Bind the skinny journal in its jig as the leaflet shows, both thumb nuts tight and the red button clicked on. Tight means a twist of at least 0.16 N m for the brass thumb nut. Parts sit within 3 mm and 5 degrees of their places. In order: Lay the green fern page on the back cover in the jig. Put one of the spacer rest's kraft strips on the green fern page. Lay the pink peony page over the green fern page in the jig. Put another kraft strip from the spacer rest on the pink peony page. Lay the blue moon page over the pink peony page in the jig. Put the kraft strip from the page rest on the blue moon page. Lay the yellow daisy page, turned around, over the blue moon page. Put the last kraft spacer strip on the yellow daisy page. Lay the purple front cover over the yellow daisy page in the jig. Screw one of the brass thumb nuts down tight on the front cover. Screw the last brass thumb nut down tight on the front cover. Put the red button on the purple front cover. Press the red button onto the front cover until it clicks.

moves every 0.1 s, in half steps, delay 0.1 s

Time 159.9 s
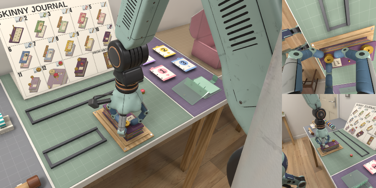C540 R497635372501600500505500600030t500477632i520511632m480511632e518493341

R500500500499380502500
R500500500498380499500
R500500500498380499500
R500498500500380500500
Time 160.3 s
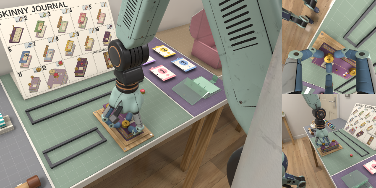C540 R497635372501600500425501566030t500477632i520511632m480511632e519493341

R500498500500380500500
R500500500500378500500
R500500500498380499500
R500500500498380499500
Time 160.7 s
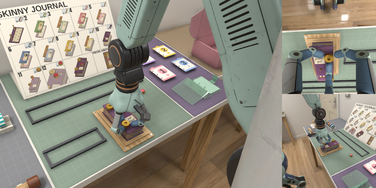C540 R497634372500600500402500482030t500477632i520511632m480511632e519493341

R500500500500382500500
R500500500500380500500
R500498500500380500500
R500498500500380500500t500505500i496498500m504498500
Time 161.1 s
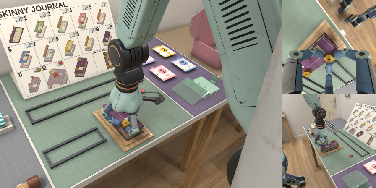C540 R497634372501600500452500412030t500477632i520511632m480511632e519493341

R500500500500380500500
R500500500500390500500i496498500m504498500
R500500500500430500500t500503500i496498500m504498500
Rt500503500i501500500m504498500
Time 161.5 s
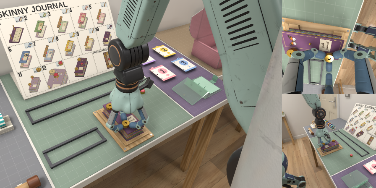C540 R497634372500600500532500405022t500481632i516510633m483510632e519493341

R500500500500496500500t500501500i501500500m504498500
Rt500500499i497498498m502499498
Rt500501498i495497497m503498497
Rt500502498i494496497m504498496
R500500500500502500500t500507495i489493492m511494492
R500500500500510500500t500513492i482490487m517490486
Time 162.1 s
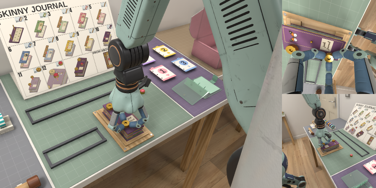C540 R497634372500600500537500407019t500482632i515509632m485508632e519493341

R500504500500550500500t500514491i480489484m519489484
R499510502500594500500
R499510502500616500500t500515490i480488483m520488483
R500508500500620500500t500516489i477487480m523487480
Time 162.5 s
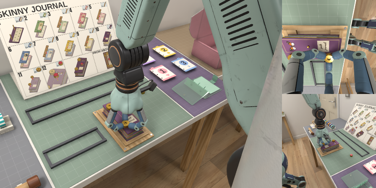C540 R497635372500600500502500400018t500483631i515509631m486508631e519493341

R500508500500618500500t500518487i475485477m525485477
R502508501500620500500t500519486i474485475m526485475
R502508501500620500500
R500508500500620500500
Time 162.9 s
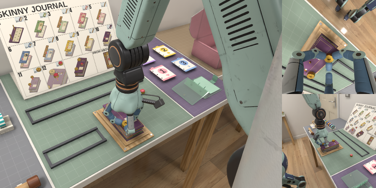C540 R497635372500600500423500436018t500483631i515509631m486508631e519493341

R500508500500620500500
R502508501500620500500
R502508501500620500500
R500508500500620500500
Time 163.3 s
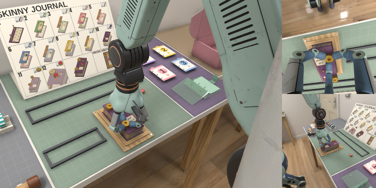C540 R497635372500600500402500520018t500483631i515509631m486508631e519493341

R500508500500620500500
R500508500500620500500
R500508500500618500500
R500508500500620500500
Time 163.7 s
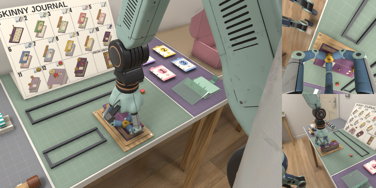C540 R497635372500600500453500589018t500483631i515509631m486508631e519493342

R500508500500622500500
R500508500500620500500
R500508500500618500500
R500508500501620498500
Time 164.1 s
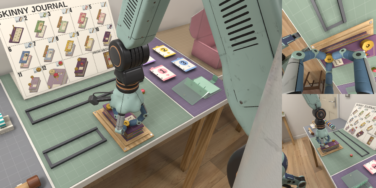C540 R497635372500600500540500592018t500483631i515509631m486508631e519493342

R500508500501620498500
R500508500500620500500
R500506500500620500500m525484475
R500506500500618500500
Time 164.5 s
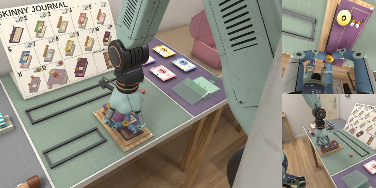C540 R497635372500600500596500527018t500483631i515509631m486509631e519493342

R500508500500598500500
R500508500500580500500
R500506500500570500500
R500508500500564500500
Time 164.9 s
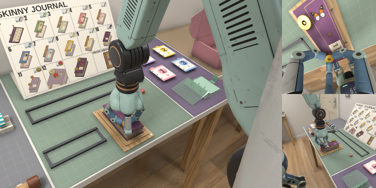C540 R497635372500600500590500456018t500483631i516508631m487509631e519493341

R501508503500540500500m523482475
R501506503498516499500
R503506502i470490475m521479476
hold
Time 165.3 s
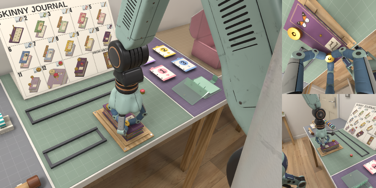C540 R497635372500600500573500432018t500483631i518505631m489512630e518493341

Rm520478476
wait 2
R503500502t500510493i483494489m513489489
R503496502t500501500i499500500m501500500
Rt500498500i501501500m499501500
Rt500496500i503502500m497502500
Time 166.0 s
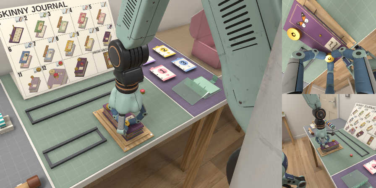C540 R497635372500600499573500432018t500483631i518505632m489511631e519493341

Rt500496499m496502499
Rt500497499
Rt500498500i501502500m497501500
R500500500500494500500t500499501i500503500m496499501
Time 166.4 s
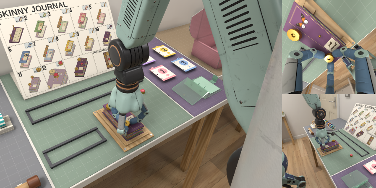C540 R497634372500600500573499431026t500479631i521507632m485514631e519493341

R500500500500460500500t500499502i500504501m496498502
R500500500500426500500t500505502i495501501m501495502
R500500500500410500500m502496501
R500498500500414500500i495499500m503497500
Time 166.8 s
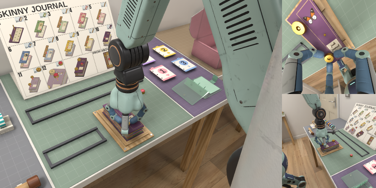C540 R497634372500600500589499455028t500478632i520510633m482512632e519493341

R500500500500446500500t500504500i495498500m504497500
R500500500t500500499i499499499m501499499
R500500500500498500500t500502497i497497497m504498497
Rt500503497i495496496m506497496
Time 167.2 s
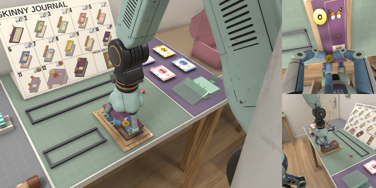C540 R497634372500600500600500494020t500482633i516509633m484509633e519493341

Rt500506496i492495494m508496494
Rt500512493i484491488m516491488
R500500500500506500500t500519486i476486477m524487477
R500504500500528500500t500520484i474485474m526485475
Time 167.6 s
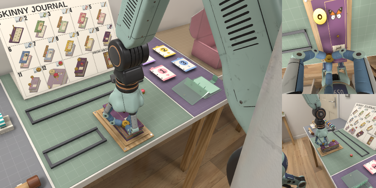C540 R497634372500600500600500494018t500483632i515508632m485508631e519493341

R500510500500548500500
R502508501500560500500t500520485i472486474
R501508503500562500500m524483476
R501508503500562500500t500520484i471489475m523482476
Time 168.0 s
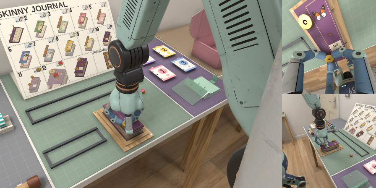C540 R497635372501600500591500459018t500484632i517504631m488511630e519493341

R499508502500558500500
R499508502499538502500i469493476m521479477
hold
Ri468495476m519476477
